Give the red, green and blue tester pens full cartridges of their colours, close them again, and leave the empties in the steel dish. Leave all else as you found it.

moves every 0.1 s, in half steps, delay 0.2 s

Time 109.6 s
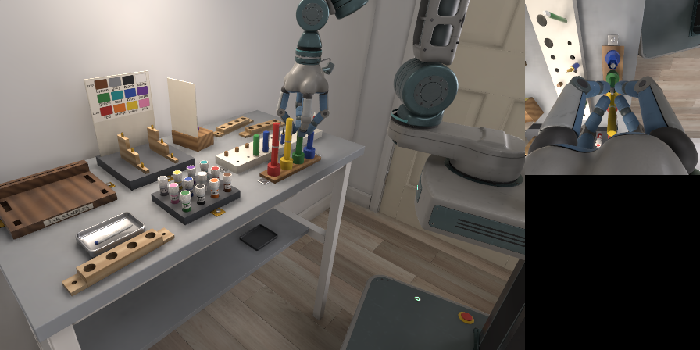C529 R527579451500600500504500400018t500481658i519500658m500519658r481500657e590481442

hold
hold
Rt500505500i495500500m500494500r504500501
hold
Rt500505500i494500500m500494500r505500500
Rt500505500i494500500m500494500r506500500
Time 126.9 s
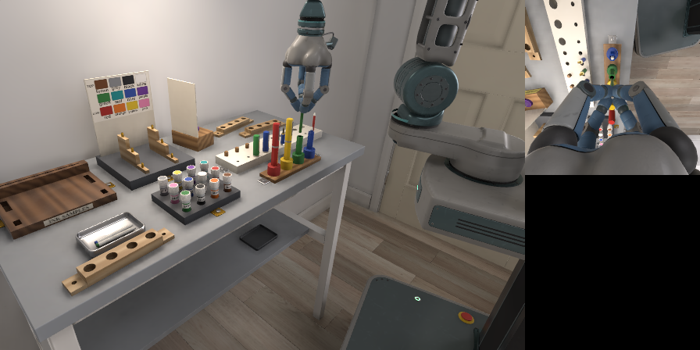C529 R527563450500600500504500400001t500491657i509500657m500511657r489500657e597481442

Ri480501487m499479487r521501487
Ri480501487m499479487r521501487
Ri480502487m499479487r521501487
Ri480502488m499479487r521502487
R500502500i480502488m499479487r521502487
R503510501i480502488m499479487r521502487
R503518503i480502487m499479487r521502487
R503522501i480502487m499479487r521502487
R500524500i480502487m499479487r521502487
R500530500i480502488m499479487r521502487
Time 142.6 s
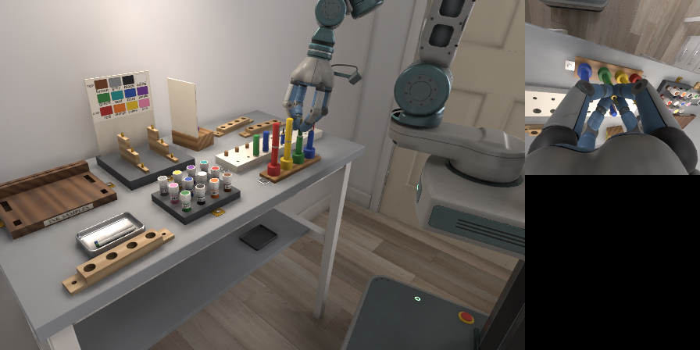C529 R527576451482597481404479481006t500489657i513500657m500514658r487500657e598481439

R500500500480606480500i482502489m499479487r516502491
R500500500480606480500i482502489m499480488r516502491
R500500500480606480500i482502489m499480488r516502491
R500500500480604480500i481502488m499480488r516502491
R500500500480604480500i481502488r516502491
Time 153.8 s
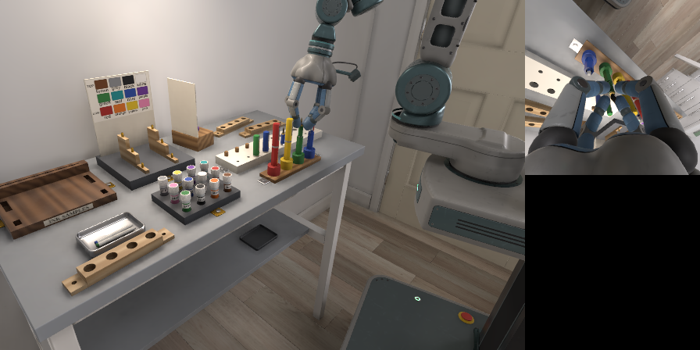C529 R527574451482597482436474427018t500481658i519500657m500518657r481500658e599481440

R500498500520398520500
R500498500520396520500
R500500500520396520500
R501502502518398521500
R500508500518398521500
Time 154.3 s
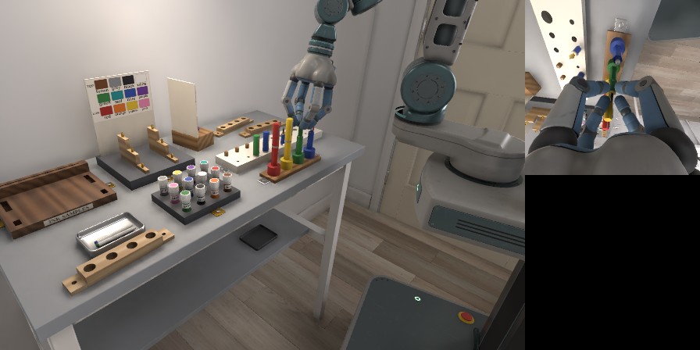C529 R527574451482597481539489409018t500481658i519500657m500518657r481500658e601481447

R500514500517404519500
R500512500512440512500
hold
hold
R500500500500500500500
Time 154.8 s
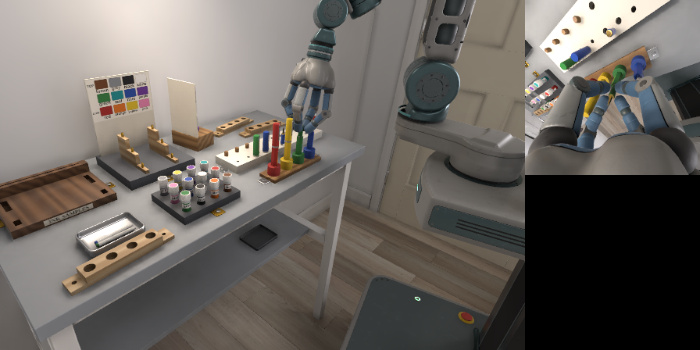C529 R527576451482597481587506451018t500481658i519500657m500518657r481500658e601481451

hold
hold
R500500500500504500500t500505500i496500500m500495500r506500500
R500500500499506498500e499500492
R500500500499506498500t500505500i496500500m500495500r506500500e497500493
R500500500497508499500t500501499i495500500m500495500e498498496
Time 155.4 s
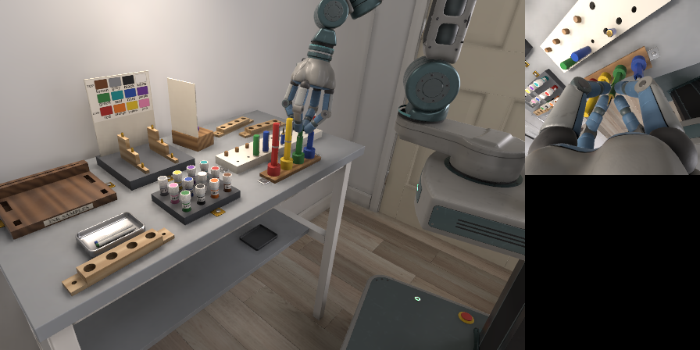C529 R527576451482597481586506450014t500484658i517500657m500516657r484500658e601481451

R501500502494528496500t500502499i499500499m500499499r503500498
R500500500491554489500t500506497i493500496m500492496r510500495
R500500500486578484500t500511495i487500493m500486492r516500491
R500500500483594481500t500513493i483500490m500482489r519500488
R500500500480600480500m500483490r518500490
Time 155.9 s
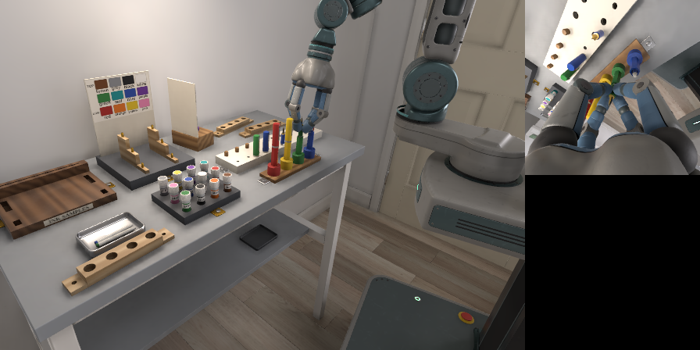C529 R527576451482597481561496421007t500487657i514500657m500513657r487500658e601481448

R500500500480602480500t500511494i484500491r518500490
R502498499480602480500
R501498497482602479500
R499500498482600479500
R500500500480600480500
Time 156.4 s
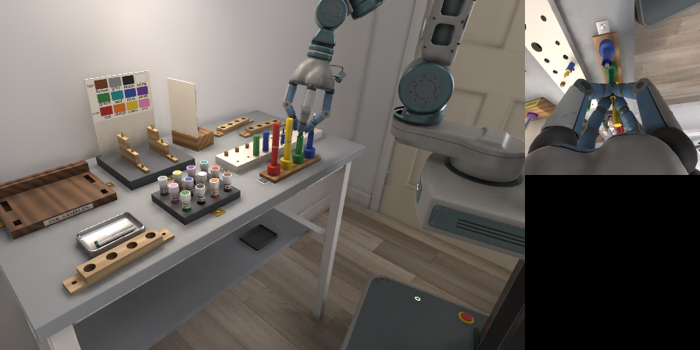C529 R527576451482597481478477405007t500488657i513500656m500513657r488500657e600481444

R500500500480602480500m500482489
R500500500480602480500
R499500498480602480500
R499500498480602480500
R501500497480602480500
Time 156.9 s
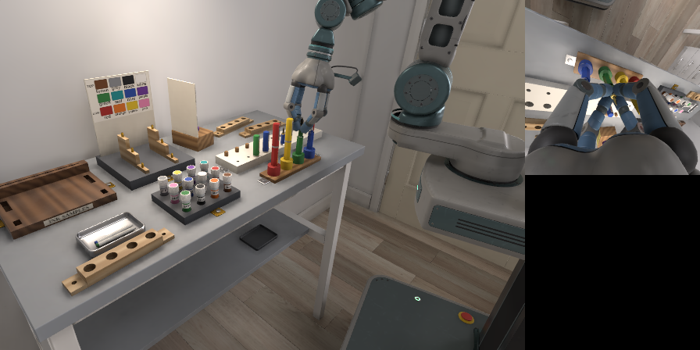C529 R527576451482597482408477469007t500488656i514500657m500513657r489500657e597481439

R502500499480602480500
R500500500480602480500t500510495i482500489r515500491
R499500498480602480500
R499498498481602482500
R500498500481602482500
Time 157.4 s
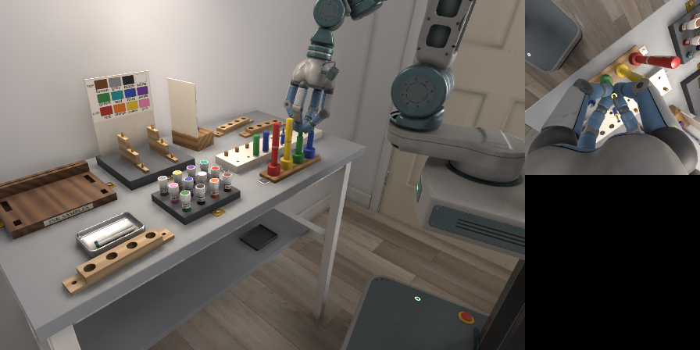C529 R527576451483597481421498562006t500487657i515500657m500512657r489500656e594481434

R500500500480602480500
R499500498480602480500m501484490r514500492
R499500498480602480500
R498498501481600482500i481500489m501485491r514500493
R498498501481600482500m501485492
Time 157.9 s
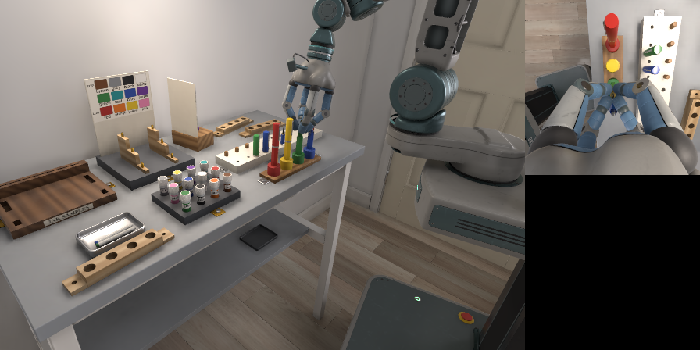C529 R528576451483597481507520598006t500487657i515500657m500511656r489500656e591481429

R500500500482602479500m501485492
R500500500482602479500m502485492
R500500500483596481500m502485492
R500500500489560490500m502485492
Rm502485492
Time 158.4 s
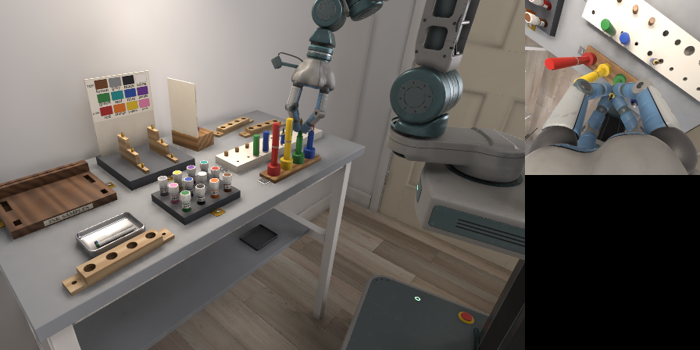C529 R527576451483597481586524545006t500486658i514500657m500511656r489500657e588481425

Rt500512493m502485492
R500500500500500500500m502485492
Rm502485492
Rt500509495i486500492m502489494r511500494
R500500500498498501500t500503499i495500498m501496498r504500498
R500498500501492502500t500499500i501500500m500501500r499500500
R500494500505474506500t500497500i503500500m500503500r497500500
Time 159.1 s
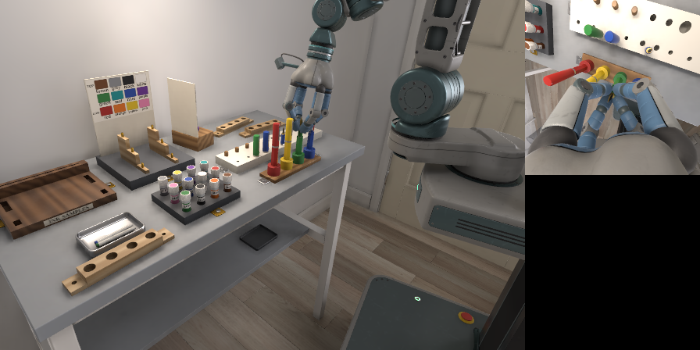C529 R527576451483597481593522529007t500486658i514500657m500512656r488500657e588481424

R500490500509452509500t500496500i504500500m500504500r496500500
R500490500513428514500t500497500
R500492500517408519500i501500500r496500500
R500496500518398521500m500502501
R500498500520398520500m500502501
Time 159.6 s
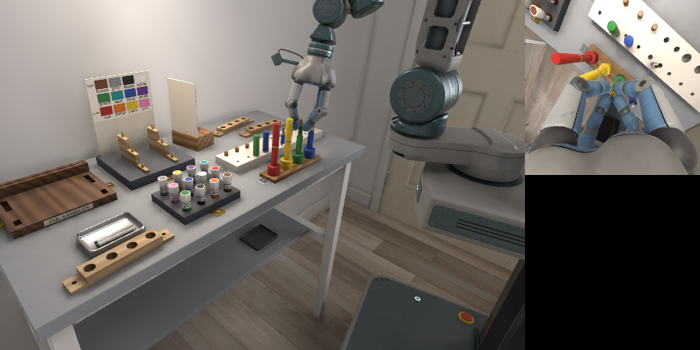C529 R527574451482597481569526567016t500481658i518500657m500516656r484500658e589481425

R500500500520398520500m500502501
R500500500519396518500r499500500
R501500502517396519500
R500500500518398521500m500501500
R500500500518398521500
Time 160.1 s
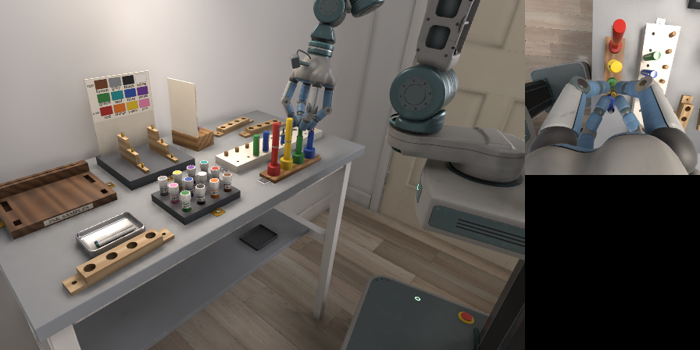C529 R527574451483597481478515596018t500481658i519500657m500518657r481500657e592481428

R500500500520396520500
R499500503520396520500e509502511
R500498500520398520500
R499498498518398521500
R500500500518398521500
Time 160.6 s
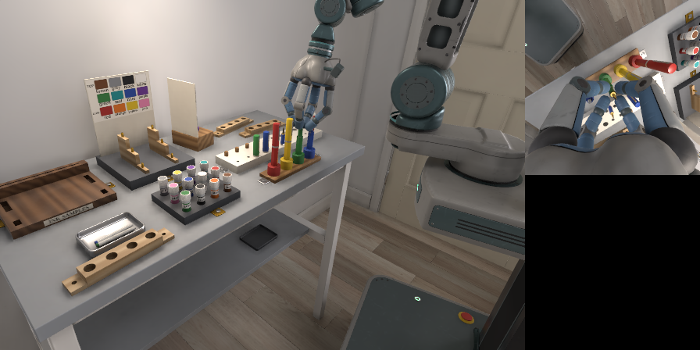C529 R527574451483597481407490536019t500481658i518500657m500519657r481500658e595481433

R501500502520396520500i501500500
R500500500520396520500
R500500500520398520500
R500500500520398520500
R500500500520398520500
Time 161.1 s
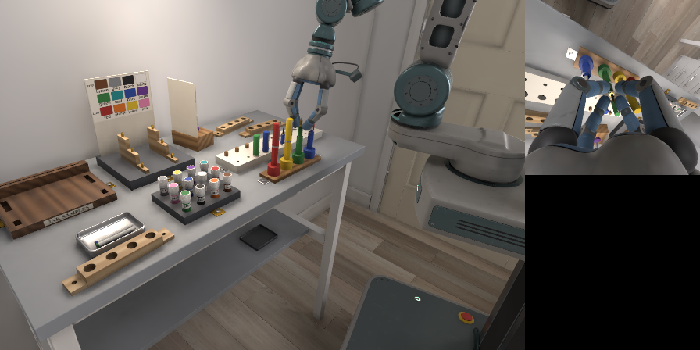C529 R527574451482597481423475442019t500481658i519500657m500519657r481500658e598481438

R500500500518398521500
R500500500518396521500
R500500500520396520500
R500500500520398520500
R501500502520398520500
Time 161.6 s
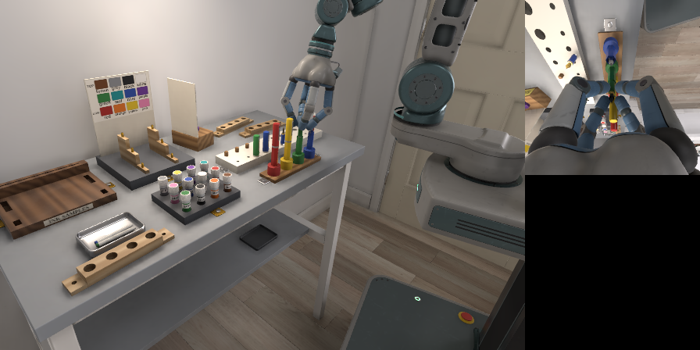C529 R527574451482597481510483402019t500481658i519500657m500519657r481500658e601481444

R501508502520398520500
R500514500517404519500
R501512497509440511500
R500504500504478505500
R500500500
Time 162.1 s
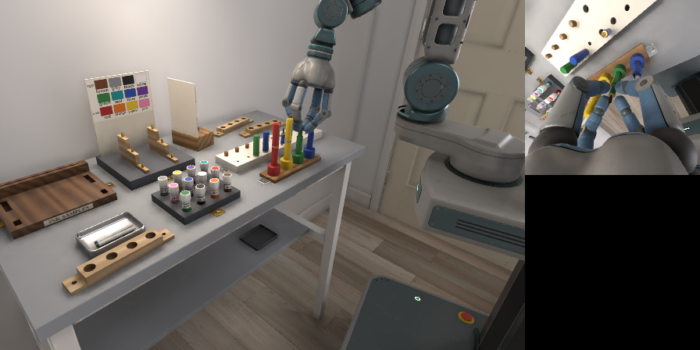C529 R527576451483597481585505448019t500481658i519500657m500519657r481500658e601481450

hold
Rt500506499i496500500m500496500r505500500
R500500500500504500500
R500500500497506499500t500506500i496500500m500495500r505500500
R500500500497506499500t500499500i496500500m500495500r505500500
R500500500499510498500i496500500m500495500r505500500
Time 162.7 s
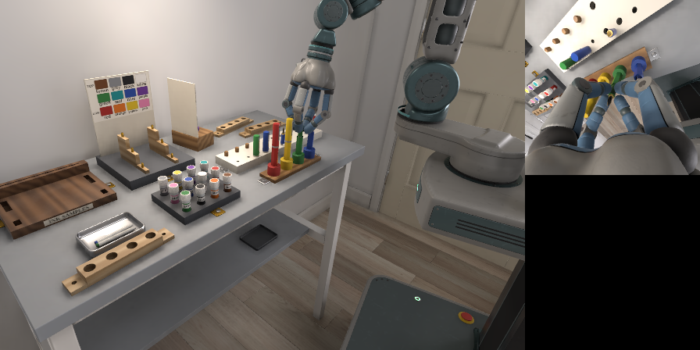C529 R527576451482597481587507451012t500485657i517500657m500516657r484500658e601481450

R502500499495528494500t500504498i497500498m500496498r504500497
R500500500491552489500t500511496i488500493m500488493r513500492
R500500500485578485500t500515493i480500488m500481488r520500487
R500500500483594481500t500516491i477500486m500477485r524500485e495498478
R500500500483600481500i478500487
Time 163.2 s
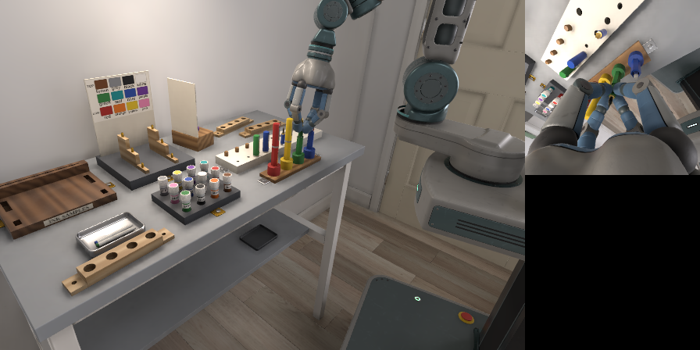C529 R527576451482597481573500432007t500487657i514500657m500513657r487500657e601481449

R499500498480602480500i479500487m500477485
R502498499480602480500
R500498500480602480500
R500500500480602480500
R500500500480600480500i479501487m500476484r522501486
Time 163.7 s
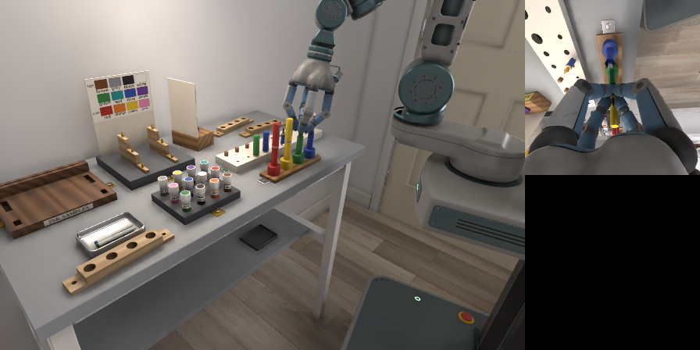C529 R527576451482597481488479403006t500488656i513500656m500513657r488500657e599481444

R499498498480602480500
R499498498480602480500i479501487r521501487
R499500498480602480500i479501487r521501487
R500500500480602480500i478502486r521502487
R500500500480602480500i478502486r520502487
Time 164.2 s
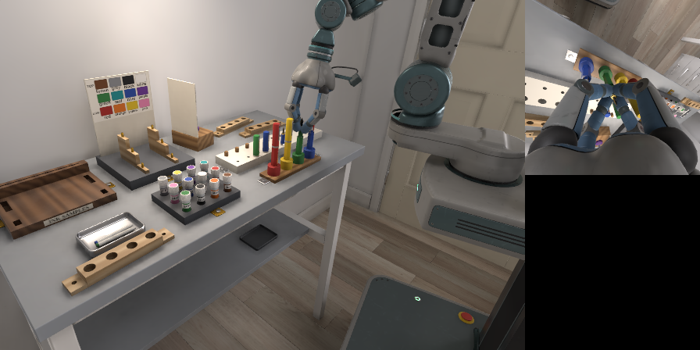C529 R527577451482597482411476460006t500489656i513500657m500513657r489500656e597481439

R500500500480602480500i478502486r520502488
R499498498481602482500i478502486r520502488
R499498498481602482500i478502486r520502488
R499500498480600480500i477502486r520502488
R500500500480600480500i477502486m500477486r519503489
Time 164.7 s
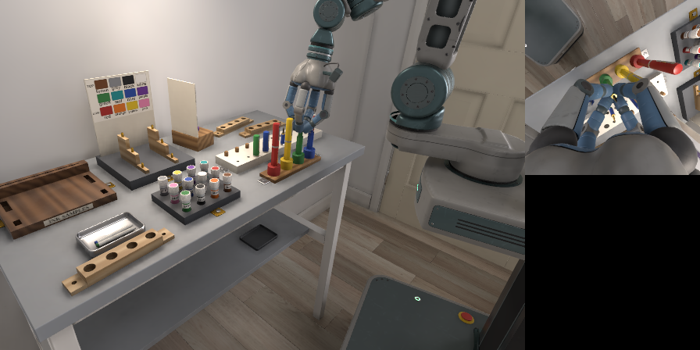C529 R527577451483597482416495554006t500488656i514500657m500513657r489500656e594481433

R500500500481602482500i477503486r519503489
R500500500481604482500i477503486r519503489
R497500499480602480500i476503484r518503489
R498500501480602480500i476503485r518503490
R498500501481604482500i476503485m501478486r517503490
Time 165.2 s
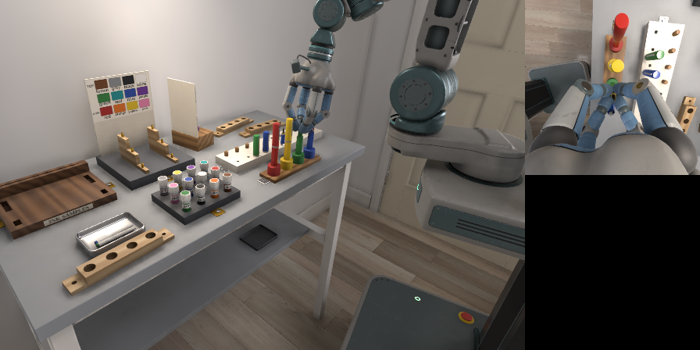C529 R528577451483597482497518598006t500488657i515500657m500512657r490500656e591481428

R498500501481604482500i476503485m501477485r517503490
R498500501480602480500t500516491i475503484m501478486r516503491
R499500503483596481500i476503485m501478486r516503491
R497500503491562489500i475503485m501478486r515503491
Ri476503484m501478486r516503490
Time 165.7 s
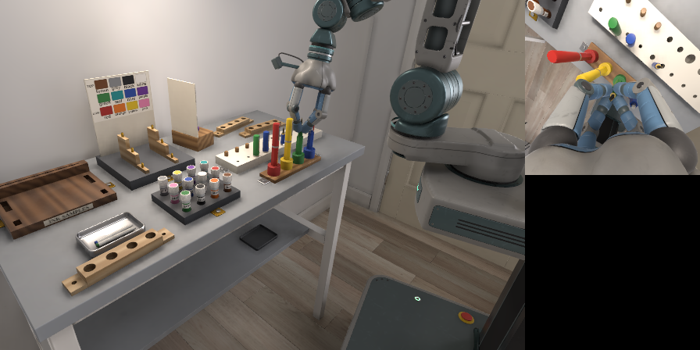C529 R527577450483597481585525546006t500488657i515500658m500512656r490500656e588481424

R500500504498504501500i476503485m502478487r516503491
Ri476503485m502478487r516504491
Ri476503485m502478486r516504490
Rt500512493i481503489m501483490r512503493
Rt500504498i494501497m501494497r504501498
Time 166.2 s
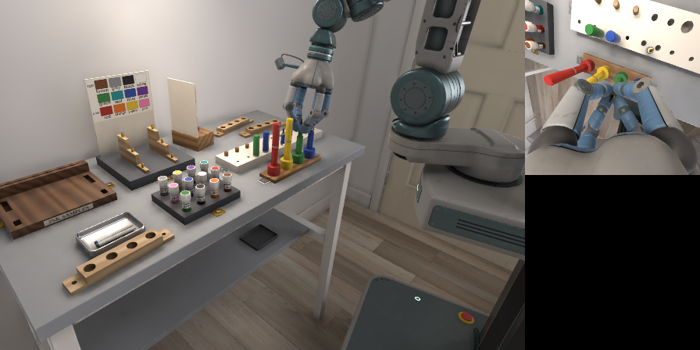C529 R527577451482596481593523529006t500487657i515500657m500512657r489500656e588481424

Rt500499500i501500500m500501500r499500500
Rt500497500i503500500m500503500r497500500
Rt500496500i504500500m500504500r496500500
hold
Ri501500500
hold
R501496497r499500500
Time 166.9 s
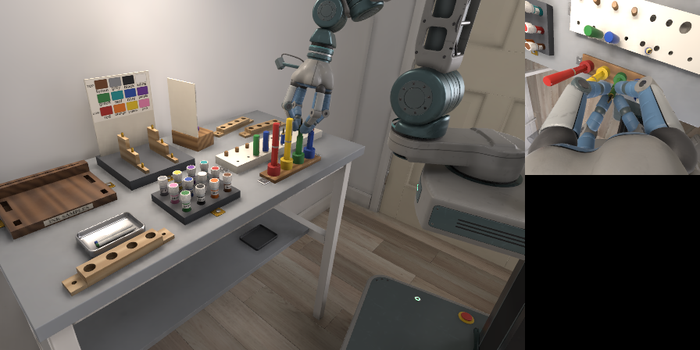C529 R527577451482596481593523529015t500483657i519500657m500516657r485500657e588481424

R502474499t500499500m500501500r498500500
R500448500500498500500r498500500
R496432502503488501500r498500500
R489434500507474501500m500501500
R480460500513446505500
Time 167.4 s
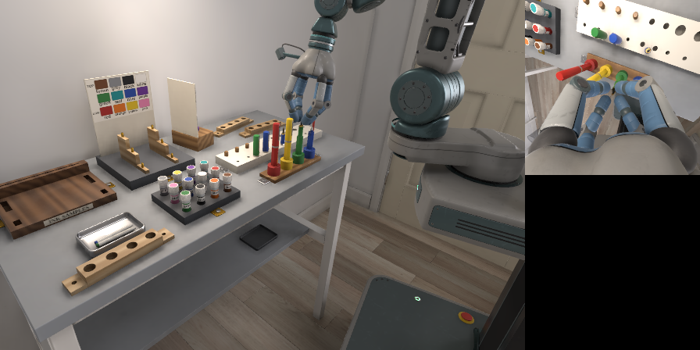C529 R527567451482597481592523532018t500481658i519500657m500518657r482500657e590481422

R471490498517418508500
R465504500519404509500
R463506501521400508500
R464506498519398509500
R464506498518398507500
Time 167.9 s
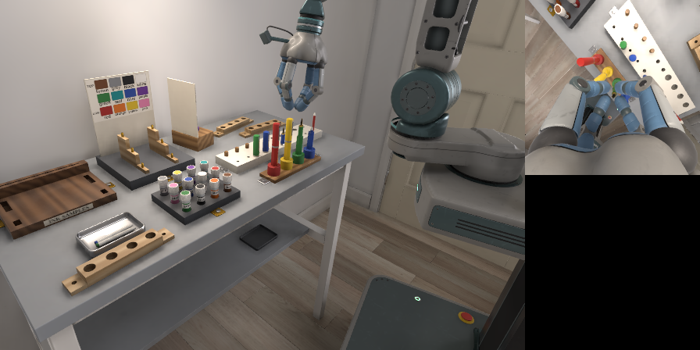C529 R520562451487598485552519583019t500481658i519500657m500519657r482500657e588481425

R463506501518398505500
R463506501516396506500
R463506501515396504500
R465506500514398502500
R464506498513396499500
